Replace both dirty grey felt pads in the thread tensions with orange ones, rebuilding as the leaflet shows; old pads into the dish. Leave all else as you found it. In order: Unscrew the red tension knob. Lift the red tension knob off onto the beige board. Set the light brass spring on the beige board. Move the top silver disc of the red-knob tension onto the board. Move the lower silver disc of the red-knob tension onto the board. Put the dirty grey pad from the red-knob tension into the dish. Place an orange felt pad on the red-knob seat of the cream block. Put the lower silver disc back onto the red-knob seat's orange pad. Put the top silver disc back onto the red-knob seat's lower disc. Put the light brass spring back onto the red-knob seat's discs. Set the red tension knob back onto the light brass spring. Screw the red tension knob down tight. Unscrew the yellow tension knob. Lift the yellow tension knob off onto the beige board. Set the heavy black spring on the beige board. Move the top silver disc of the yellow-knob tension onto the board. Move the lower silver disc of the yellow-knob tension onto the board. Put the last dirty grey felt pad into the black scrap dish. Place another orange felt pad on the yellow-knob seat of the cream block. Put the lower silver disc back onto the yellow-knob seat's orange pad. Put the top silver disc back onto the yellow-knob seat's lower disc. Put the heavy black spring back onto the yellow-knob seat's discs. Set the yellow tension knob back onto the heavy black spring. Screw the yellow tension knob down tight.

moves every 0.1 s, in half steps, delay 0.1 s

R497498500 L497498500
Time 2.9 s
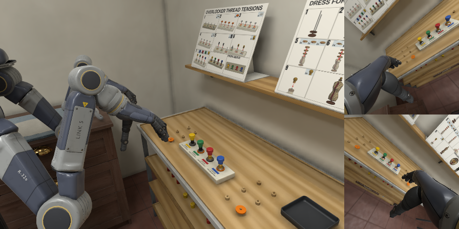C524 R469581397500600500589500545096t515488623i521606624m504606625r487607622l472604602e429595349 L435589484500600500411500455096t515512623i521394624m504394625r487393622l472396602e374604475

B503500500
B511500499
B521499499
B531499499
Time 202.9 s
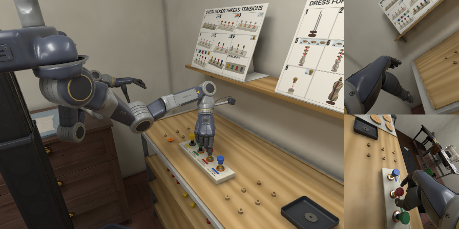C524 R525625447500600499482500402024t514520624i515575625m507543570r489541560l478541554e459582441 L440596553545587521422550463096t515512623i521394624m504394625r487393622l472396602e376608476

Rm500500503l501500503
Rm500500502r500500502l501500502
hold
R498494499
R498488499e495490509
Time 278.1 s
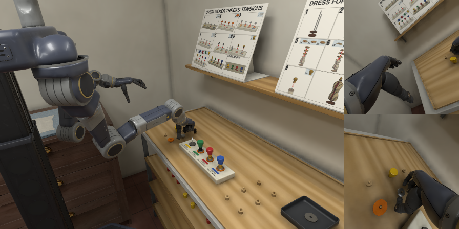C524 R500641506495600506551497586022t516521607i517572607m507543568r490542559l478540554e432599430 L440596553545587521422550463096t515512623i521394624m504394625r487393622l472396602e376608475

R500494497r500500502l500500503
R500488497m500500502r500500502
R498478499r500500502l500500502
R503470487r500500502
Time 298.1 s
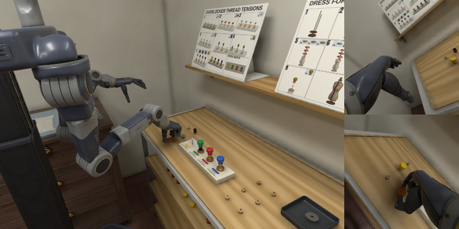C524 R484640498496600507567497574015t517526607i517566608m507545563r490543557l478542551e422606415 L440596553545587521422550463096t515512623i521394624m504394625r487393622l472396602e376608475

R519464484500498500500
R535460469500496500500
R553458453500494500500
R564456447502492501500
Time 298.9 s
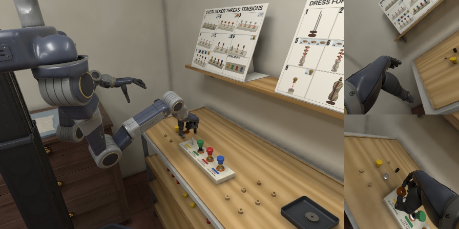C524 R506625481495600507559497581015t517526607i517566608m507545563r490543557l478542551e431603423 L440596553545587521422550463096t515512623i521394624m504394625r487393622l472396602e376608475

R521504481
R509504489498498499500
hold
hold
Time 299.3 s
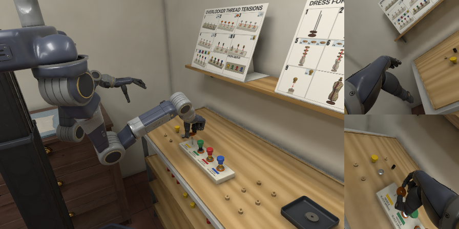C524 R510626478495600506557497582015t517526607i517566608m507545563r490543557l478542551e433602424 L440596553545587521422550463096t515512623i521394624m504394625r487393622l472396602e376608475

hold
hold
hold
R498500499
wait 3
R500506500
R500514500
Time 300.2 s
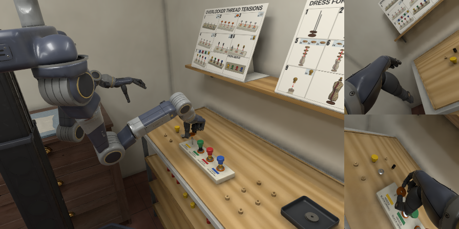C524 R509626479495600506557497582015t517526607i517566608m507545563r490543557l478542551e433602424 L440596553545587521422550463096t515512623i521394624m504394625r487393622l472396602e376608475

R500518497
R500518497
R500524497
R498530499
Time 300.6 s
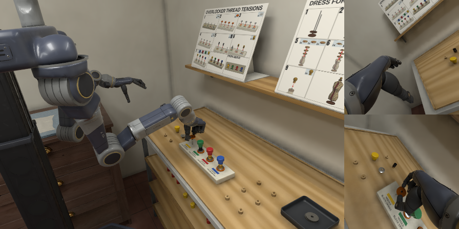C524 R510630479495600506557497582015t517526607i517566608m507545563r490543557l478542551e433603423 L440596553545587521422550463096t515512623i521394624m504394625r487393622l472396602e376608475

R498532499
R498532499
R498524499
R498512499
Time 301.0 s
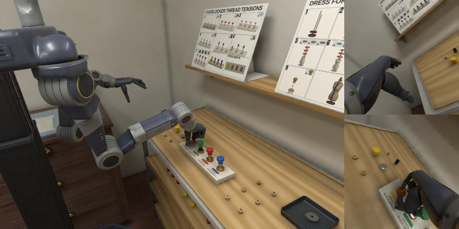C524 R510638479495600506557498582015t517526607i517566608m507545563r490543557l478542551e432604420 L440596553545587521422550463096t515512623i521394624m504394625r487393622l472396602e376608475

R498504499
hold
hold
Rt500506497i501493497
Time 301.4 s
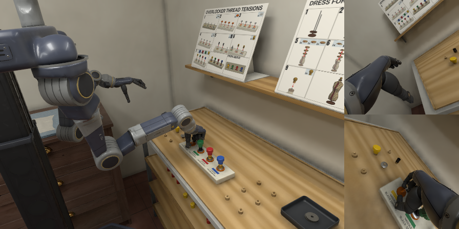C524 R510639479495600506557497582015t517526607i517566608m507545563r490543557l478542551e432604420 L440596553545587521422550463096t515512623i521394624m504394625r487393622l472396602e376608475

R498498499500498500500t499500500i500499500
Rt500498500i500501500
Rt500497500i500503500
Rt500495500i500505500
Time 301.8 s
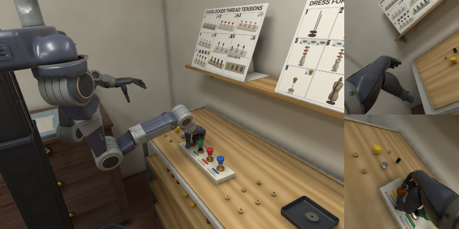C524 R510638479495600506556497583017t517524607i517567608m507545563r490543557l478542551e432604420 L440596553545587521422550463096t515512623i521394624m504394625r487393622l472396602e376608475

Ri499506500m500499503r500499502l500499501
Rt499498499m500499506r500497504l501497503
Rm500498507r500499503l500499503
R500498497m500499507r500497504l501499506
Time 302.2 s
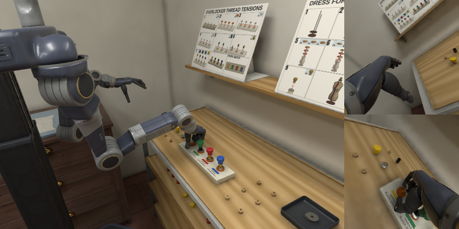C524 R510638479495600506556497583022t517521607i517572608m507544567r490541559l478540553e432604420 L440596553545587521422550463096t515512623i521394624m504394625r487393622l472396602e376608475

R500494497m500500505r500498504
R498488499l501499504
R498484499m500501502r500500502l500500502
R498476499r500500502l500500501
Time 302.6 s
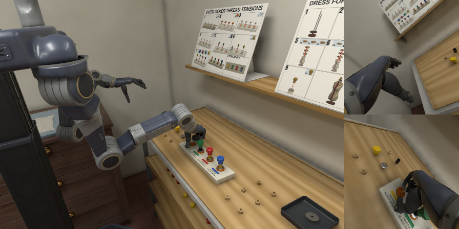C524 R510637479495600506556497583022t516521606i516573608m507543573r490539564l479539559e432604420 L440596553545587521422550463096t515512623i521394624m504394625r487393622l472396602e376608475

R500468497
R500462497r500501501
R498458499r500501501
R495462512502502501500e500490524
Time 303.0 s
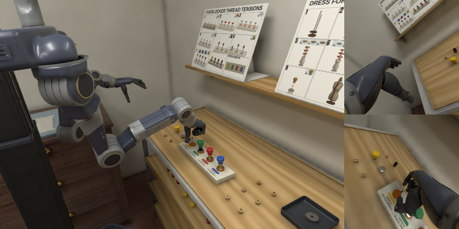C524 R510630479495600506556497583023t516521606i516573608m507544574r490540565l479539559e433603422 L440596553545587521422550463096t515512623i521394624m504394625r487393622l472396602e376608475

R487474534502504501500
R479494555500506500500
R472518569498510499500
R470534575500510500500
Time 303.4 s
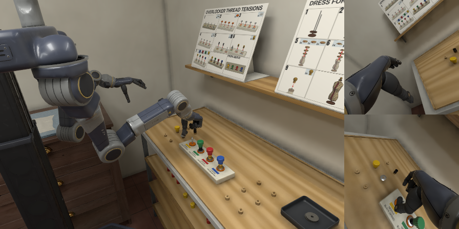C524 R506627490495600507560498580023t516521606i516573608m507544574r490540566l479539559e431601427 L440596553545587521422550463096t515512623i521394624m504394625r487393622l472396602e376608475

R471540573500510500500
R475538563501510498500
R482530545501510498500
R488520526501508498500e490494512
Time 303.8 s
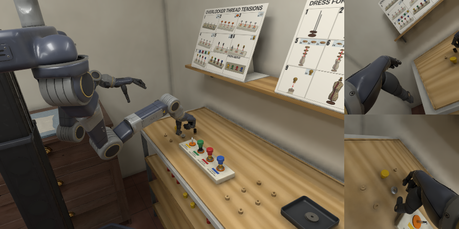C524 R501636504496600507566498575023t516521606i516573608m507544574r490540566l479539559e429599430 L440596553545587521422550463096t515512623i521394624m504394625r487393622l472396602e376608475

R494510510
R496504502
hold
R500500497
